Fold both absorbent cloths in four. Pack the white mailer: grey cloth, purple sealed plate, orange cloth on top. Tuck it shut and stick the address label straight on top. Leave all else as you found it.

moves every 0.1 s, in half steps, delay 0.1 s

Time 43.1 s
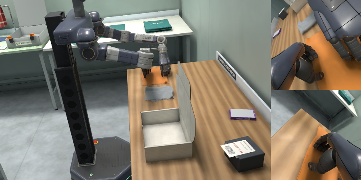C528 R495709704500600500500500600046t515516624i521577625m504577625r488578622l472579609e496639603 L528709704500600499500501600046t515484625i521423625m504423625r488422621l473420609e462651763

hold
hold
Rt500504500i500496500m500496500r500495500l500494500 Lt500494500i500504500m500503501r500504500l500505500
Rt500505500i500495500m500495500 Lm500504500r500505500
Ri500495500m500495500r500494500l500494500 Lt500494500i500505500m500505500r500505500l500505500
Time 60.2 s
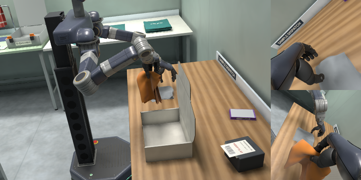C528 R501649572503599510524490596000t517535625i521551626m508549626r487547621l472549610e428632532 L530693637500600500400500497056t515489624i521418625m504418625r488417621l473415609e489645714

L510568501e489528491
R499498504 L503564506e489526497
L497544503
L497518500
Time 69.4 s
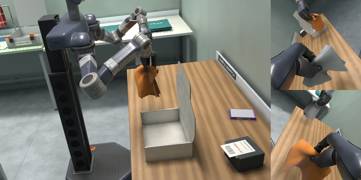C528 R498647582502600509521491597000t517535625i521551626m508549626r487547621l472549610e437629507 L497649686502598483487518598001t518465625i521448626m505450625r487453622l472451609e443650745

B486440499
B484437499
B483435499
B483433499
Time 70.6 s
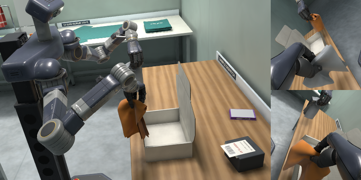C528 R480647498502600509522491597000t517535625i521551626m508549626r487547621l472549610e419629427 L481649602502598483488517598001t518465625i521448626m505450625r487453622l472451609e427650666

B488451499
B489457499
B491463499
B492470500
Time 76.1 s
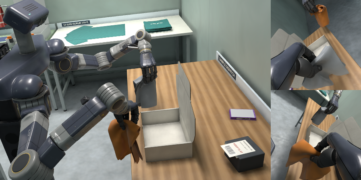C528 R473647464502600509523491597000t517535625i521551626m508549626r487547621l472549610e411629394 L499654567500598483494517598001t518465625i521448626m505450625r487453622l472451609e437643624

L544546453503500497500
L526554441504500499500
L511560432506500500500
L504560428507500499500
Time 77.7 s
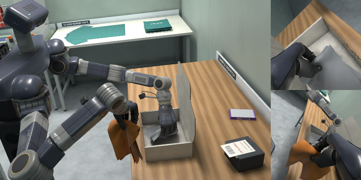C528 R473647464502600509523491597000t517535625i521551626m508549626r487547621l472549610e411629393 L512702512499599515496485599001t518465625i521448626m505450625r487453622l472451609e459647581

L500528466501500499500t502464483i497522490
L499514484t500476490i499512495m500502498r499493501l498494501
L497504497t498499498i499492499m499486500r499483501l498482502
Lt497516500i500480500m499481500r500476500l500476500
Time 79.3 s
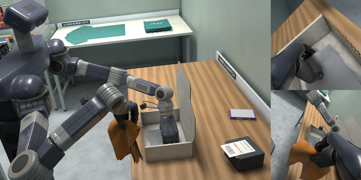C528 R473647464502600509523491597000t517535625i521551626m508549626r487547621l472549610e411629393 L513707506499599517496483598043t515482624i521425625m504424625r487424621l472422609e459648576

hold
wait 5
L499452501493500499500t500501500i500499500m500499500r500498500l500498500
L497408503487498499500t500504500i500496500m500496500r500495500l500496500
L493394518487496499500t500512500i500488500m500488500r500487500l500488500e504472544
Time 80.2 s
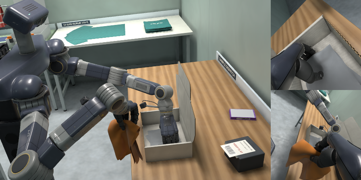C528 R473647464502600509523491597000t517535625i521551626m508549626r487547621l472549610e411629393 L513700506500599514496486599044t515482624i521424625m504424625r487423621l472421609e459646579

L487404535492494497500t500520500i500481500m500481500r500482500l500483497e501474552
L486418557496490496500t501521500i500478499m500477500r500478500l500482494e493480564
L483436574499488496500t500518498m500482499e483490571
L484462589499488496500m500490499l500493496e473502575
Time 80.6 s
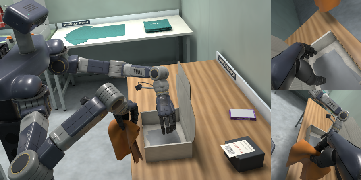C528 R472647464502600509523491597000t517535625i521551626m508549626r487547621l472549610e411629394 L511683512502600508491492599083t515502625i521404626m504404626r487403622l472404607e459642590

L484484600499490496500t500505499i500496500m500496500r500495500l500496498e462514578
L486494607500490497500i500497500e455516576
L484498609500490497500e449516571
L484500609500490497500e446516565
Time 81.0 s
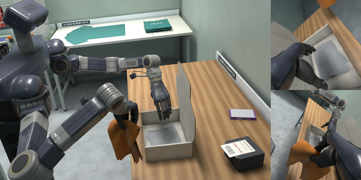C528 R472647464502600509523491597000t517535625i521551626m508549626r487547621l472549610e411629393 L508677533505600508482493598096t515512623i522394624m504394625r487393622l472397603e451644607

L484498609499490496500e443514559
L484498609499490496500e441516554
L486498607500488497500e442512547
L483500607500488497500e442512541
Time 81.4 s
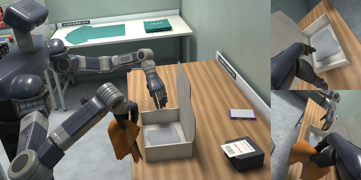C528 R472647464502600509523491597000t517535625i521551626m508549626r487547621l472549610e411629394 L505677557508599507474495596096t515512623i521396625m504394625r487393622l472396602e437648621

L479500606501490496500e439512538
L477502605500490494500e438512534
L474502605499490496500e441510528
L473502606500490497500e442508524
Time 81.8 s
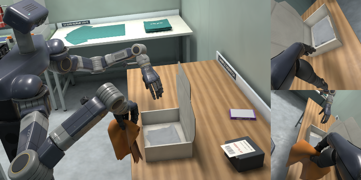C528 R472647464502600509523491597000t517535625i521551626m508549626r487547621l472549610e411629394 L501677583511599507465497594096t515512623i521396625m504394625r487393622l472396602e420652631

L473502606500490497500e446506520
L472504605499490496500e448506515
L472504605499490496500e452504514
L472502605501488496500e458500511
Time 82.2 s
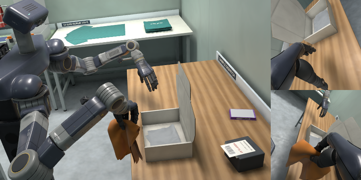C528 R472647464502600509523491597000t517535625i521551626m508549626r487547621l472549610e411629394 L495678607514599507458499591096t515512623i521396625m504394625r487393622l472396602e408653635

L474502596501490496500e465498510
L483502559500494497500
hold
hold
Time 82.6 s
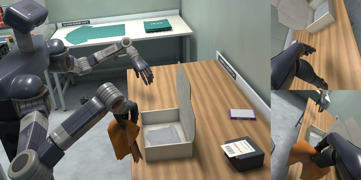C528 R472647464502600509523491597000t517535625i521551626m508549626r487547621l472549610e411629394 L491679624516598508452501588096t515512623i521396625m504394625r487393622l472396602e402653636

L500498497
hold
B501501499
B503506492
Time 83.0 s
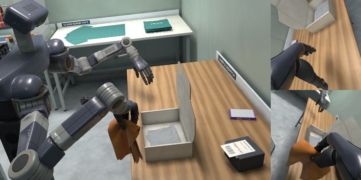C528 R473647464502600509523491597000t517535625i521551626m508549626r487547621l472549610e411629394 L491679623515598508452500588096t515512623i521396625m504394625r487393622l472396602e403653636

B508515481
B514524468
B519532457
B523540447
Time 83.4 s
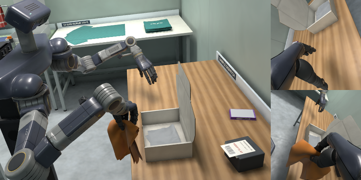C528 R472647464503600509529491595000t517535625i521551626m508549626r487547621l472549610e406629400 L502678622516598507459500591096t515512623i521396625m504394625r487393622l472396602e419653643

B527546439
B530550432
B533553427
B534555424
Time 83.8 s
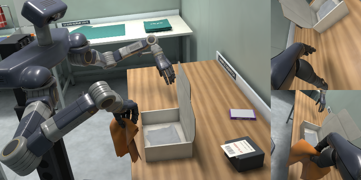C528 R473647467504600508545491589000t517535625i521551626m508549626r487547621l472549610e397629412 L528679617517598504474500597096t515512623i521396625m504394625r487393622l472396602e446653650

B535556424
B534555425
B533553428
B530549434
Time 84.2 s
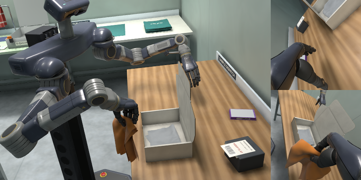C528 R474647469506600507566491575000t516535625i521551626m508550626r487547621l472549610e386629439 L567679600517598500500500600096t515512623i521396625m504394625r487393622l472396602e500653653

B526544441
B522538449
B518530459
B513522471
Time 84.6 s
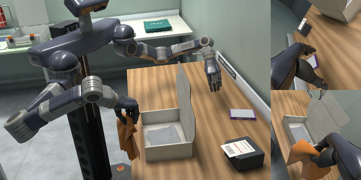C528 R476647471507600506577491563000t516535625i521551626m508550626r487547621l472549610e384629451 L587679585517598497516500599096t515512623i521396625m504394625r487393622l472396602e525653649

B507513483
hold
hold
hold
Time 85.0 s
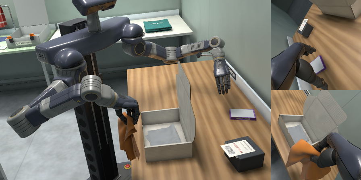C528 R476647471507600505581491559000t516535625i521551626m508550626r487547621l472549610e383629457 L595679579517598496522500598096t515512623i521396625m504394625r487393622l472396602e536653647

hold
hold
hold
hold
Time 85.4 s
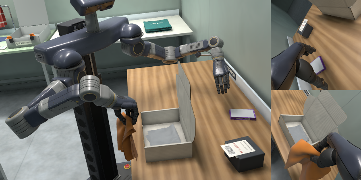C528 R476647471507600505580491559000t516535625i521551626m508550626r487547621l472549610e383629457 L594679579517598496522500598096t515512623i521396625m504394625r487393622l472396602e535653646

hold
hold
hold
hold
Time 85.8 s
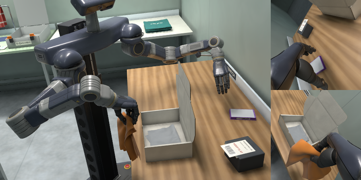C528 R476647471507600505580491559000t516535625i521551626m508550626r487547621l472549610e383629457 L594679579517598496522500598096t515512623i521396625m504394625r487393622l472396602e535653647

hold
hold
hold
hold
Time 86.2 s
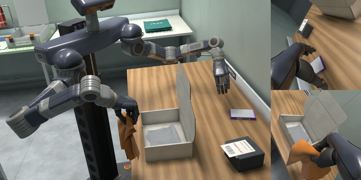C528 R476647471507600505580491559000t516535625i521551626m508550626r487547621l472549610e383629457 L594679579517598496522500598096t515512623i521396625m504394625r487393622l472396602e535653647

hold
hold
hold
hold
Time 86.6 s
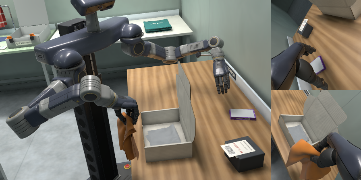C528 R476647471507600505580491559000t516535625i521551626m508550626r487547621l472549610e383629457 L594679579517598496522500598096t515512623i521396625m504394625r487393622l472396602e535653647

hold
hold
hold
hold
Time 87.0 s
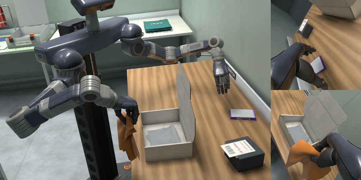C528 R476647471507600505580491559000t516535625i521551626m508550626r487547621l472549610e383629457 L594679579517598496522500598096t515512623i521396625m504394625r487393622l472396602e535653647

hold
hold
hold
hold
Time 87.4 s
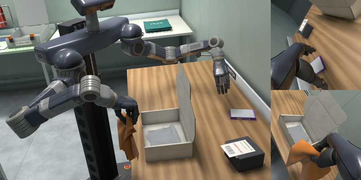C528 R476647471507600505580491559000t516535625i521551626m508550626r487547621l472549610e383629457 L594679579517598496522500598096t515512623i521396625m504394625r487393622l472396602e535653647

hold
hold
hold
hold
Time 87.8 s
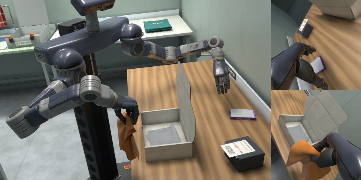C528 R476647471507600505580491559000t516535625i521551626m508550626r487547621l472549610e383629457 L594679579517598496522500598096t515512623i521396625m504394625r487393622l472396602e535653647

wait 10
L528516477
L557532455
L567538442
L568538444
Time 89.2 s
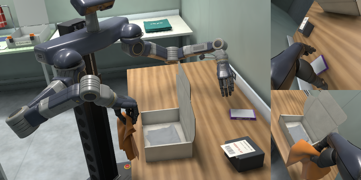C528 R476647471507600505580491559000t516535625i521551626m508550626r487547621l472549610e383629457 L602683572517599496522500598096t515512623i521396625m504394625r487393622l472396602e542652637

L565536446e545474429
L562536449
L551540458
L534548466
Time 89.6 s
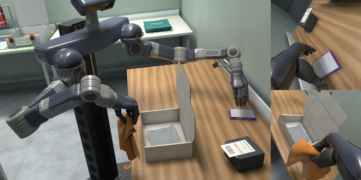C528 R476647471507600505580491559000t516535625i521551626m508550626r487547621l472549610e383629457 L616692560516599496522500598096t515512623i521396625m504394625r487393622l472396602e551647622

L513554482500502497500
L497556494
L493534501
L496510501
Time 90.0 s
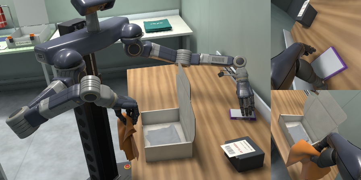C528 R476647470507600505580491559000t516535625i521551626m508550626r487547621l472549610e383629457 L619703557517598496523500597096t515512623i521396625m504394625r487393622l472396602e551649616

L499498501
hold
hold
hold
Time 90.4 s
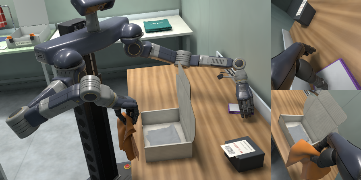C528 R476647471507600505580491559000t516535625i521551626m508550626r487547621l472549610e383629457 L619704557517598496523500597096t515512623i521396625m504394625r487393622l472396602e550650616

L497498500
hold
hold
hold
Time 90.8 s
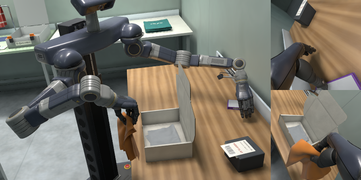C528 R476647471507600505580491559000t516535625i521551626m508550626r487547621l472549610e383629457 L619704557517598496523500597096t515512623i521396625m504394625r487393622l472396602e550650616

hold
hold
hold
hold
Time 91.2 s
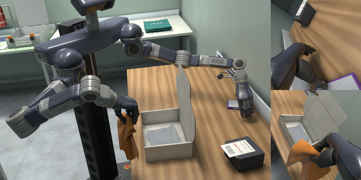C528 R476647471507600505580491559000t516535625i521551626m508550626r487547621l472549610e383629457 L619704557517598496523500597096t515512623i521396625m504394625r487393622l472396602e550650616

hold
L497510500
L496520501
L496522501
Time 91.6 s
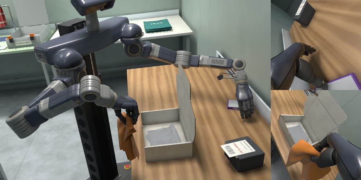C528 R476647471507600505580491559000t516535625i521551626m508550626r487547621l472549610e383629457 L618707557517598496522500597096t515512623i521396625m504394625r487393622l472396602e550651616

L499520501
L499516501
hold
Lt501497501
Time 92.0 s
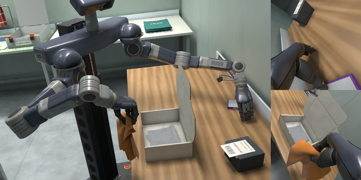C528 R475647470508600505580491559000t516535625i521551626m508550626r487547621l472549610e383629457 L618708556518598497522499597096t514515622i521396625m504394625r487393622l472396602e550651615

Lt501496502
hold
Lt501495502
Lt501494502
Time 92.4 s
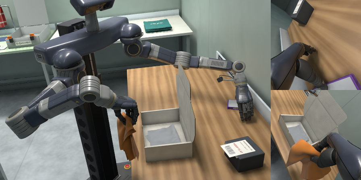C528 R475647470507600505580491559000t516535625i521551626m508550626r487547621l472549610e383629457 L618708556518598498522498597096t514515622i521396625m504394625r487393622l472396602e550651615

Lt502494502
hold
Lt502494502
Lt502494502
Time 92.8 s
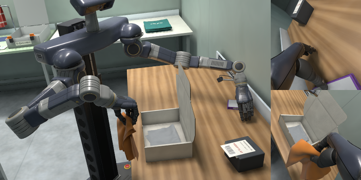C528 R475647470507600505580491559000t516535625i521551626m508550626r487547621l472549610e383629457 L618708556518598498522498597096t515514622i521396625m504394625r487393622l472396602e550651615

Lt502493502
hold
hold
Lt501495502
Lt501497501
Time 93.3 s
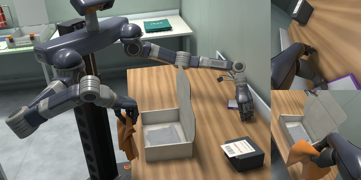C528 R476647470507600505580491559000t516535625i521551626m508550626r487547621l472549610e383629457 L619708556518598498522498597096t515513622i521396625m504394625r487393622l472396602e550651615

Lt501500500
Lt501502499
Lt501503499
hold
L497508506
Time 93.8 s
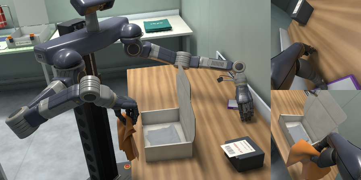C528 R476647470507600505580491559000t516535625i521551626m508550626r487547621l472549610e383629457 L619709556518598498523498597096t514517620i521396625m504394625r487393622l472396602e550651615

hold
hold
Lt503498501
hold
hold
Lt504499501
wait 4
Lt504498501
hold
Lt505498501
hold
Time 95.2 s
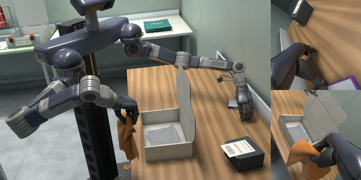C528 R476647470507600505580491559000t516535625i521551626m508550626r487547621l472549610e383629457 L619709556518598497523499597096t514518619i521396625m504394625r487393622l472396602e550651615

hold
hold
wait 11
L497480506
L499458510
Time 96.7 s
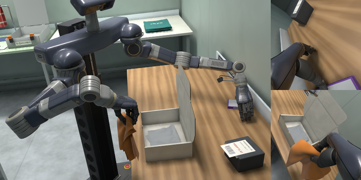C528 R476647470507600505580491559000t516535625i521551626m508550626r487547621l472549610e383629457 L618707557518598497523499597096t517517620i521396625m504394625r487393622l472396602e550651615

L501454524496500499500t501498502e504484527
L504466544496504496500t498497503
L508482565496506493500t497497502
L510494578497508492500
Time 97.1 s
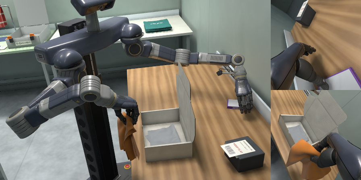C528 R476647471507600505580491559000t516535625i521551626m508550626r487547621l472549610e383629457 L620700563520598495525500597096t517514622i521396625m504394625r487393622l472396602e550649621

L510500581499508490500
L510504575499508490500
L506520551
L501534524499502499500
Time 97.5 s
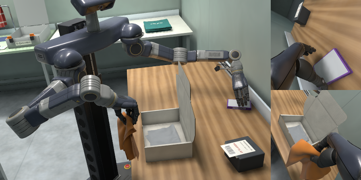C528 R476647471507600505580491559000t516535625i521551626m508550626r487547621l472549610e383629457 L623702580526596492530500595096t515513623i521396625m504394625r487393622l472396602e547650628

L500540508
L499536501
L497522500
hold
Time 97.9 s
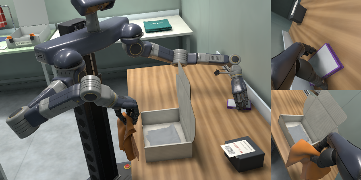C528 R476647471507600505580491559000t516535625i521551626m508550626r487547621l472549610e383629457 L623709581526596491531501595096t515513623i521396625m504394625r487393622l472396602e547652626

hold
hold
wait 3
Lt500488502i500508501m500508500r500509500l500506503
Lt500485502i500512501m500512500r500512500l500509505
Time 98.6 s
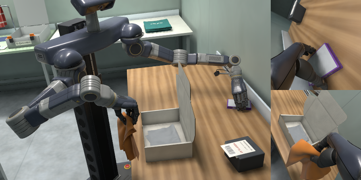C528 R476647471507600505580491559000t516535625i521551626m508550626r487547621l472549610e383629457 L623710581526596491530500595096t515512623i521397625m504394625r487393622l472396603e547652626

Lt500487501m500511500r500511500l500510505
Lt500496501i500503499m500512500r500511500l500510503
Lt500506499i500495500m500500499r500504500l500502501
Lt499500501i500500501m500499500l500497499
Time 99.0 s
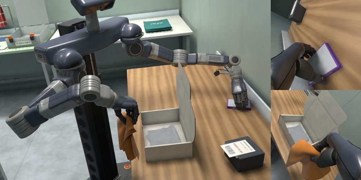C528 R476647471507600505580491559000t516535625i521551626m508550626r487547621l472549610e383629457 L623709581526596491530500595080t515501626i521405626m504406626r487408622l473410609e547652626

Lt500490502i500505500m500501500
Lt500483502i499511500m500505500r500501500l500499500
hold
Lm500506500
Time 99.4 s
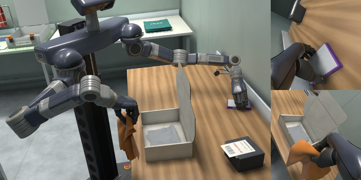C528 R476647471507600505580491559000t516535625i521551626m508550626r487547621l472549610e383629457 L623709581526596491530500595078t515499626i521406626m504406625r487409622l473408608e547652626

L499484501i500507501
L497456500m500507500
L492434506m500506500e497482531
L479428516
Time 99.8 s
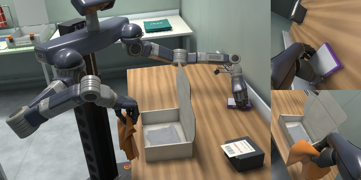C528 R476647471507600505580491559000t516535625i521551626m508550626r487547621l472549610e383629457 L623705581526596491530500595078t515499626i521406626m504406625r487410622l473408608e547651627

L465426527
L452426537
L446430545
L443430545
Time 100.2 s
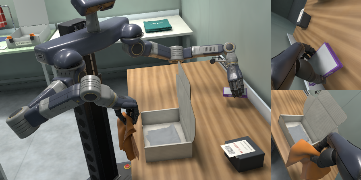C528 R476647471507600505580491559000t516535625i521551626m508550626r487547621l472549610e383629457 L615688588527596491530500595078t515499626i521406626m504406625r487410622l473408608e541650642

L455446534e476492541
L479474516
hold
L500500500
